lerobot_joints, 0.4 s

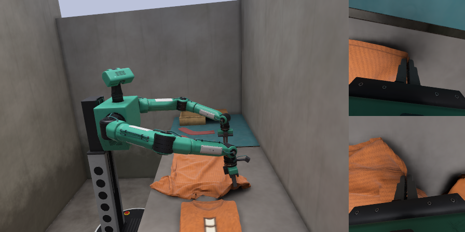R joints 89 34 -110 65 93 -63 27, 762 -301 58, 15 1 -99, 8 -100 0, 3. L joints 84 27 -100 56 -88 76 -60, 763 255 60, 1 1 -100, 100 0 1, 4. Torso joints 641. Base. Camera 615 -1558 840, -12 95 -28, 99 10 -8
{"right_j1.pos": 88.7, "right_j2.pos": 34.2, "right_j3.pos": -109.8, "right_j4.pos": 65.0, "right_j5.pos": 93.5, "right_j6.pos": -63.1, "right_j7.pos": 26.6, "right_grip.pos": 3, "left_j1.pos": 83.9, "left_j2.pos": 27.0, "left_j3.pos": -100.2, "left_j4.pos": 56.4, "left_j5.pos": -88.2, "left_j6.pos": 75.7, "left_j7.pos": -60.1, "left_grip.pos": 3, "t1.pos": 641.1, "forward.pos": 0.0, "left.pos": 0.0, "turn_left.pos": 0.0}

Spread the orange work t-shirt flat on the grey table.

{"right_j1.pos": 88.8, "right_j2.pos": 34.2, "right_j3.pos": -109.7, "right_j4.pos": 65.2, "right_j5.pos": 93.5, "right_j6.pos": -63.2, "right_j7.pos": 26.6, "right_grip.pos": 5, "left_j1.pos": 84.6, "left_j2.pos": 28.2, "left_j3.pos": -101.2, "left_j4.pos": 56.3, "left_j5.pos": -87.2, "left_j6.pos": 75.4, "left_j7.pos": -61.5, "left_grip.pos": 0, "t1.pos": 639.0, "forward.pos": 0.0, "left.pos": -0.1, "turn_left.pos": 0.0}
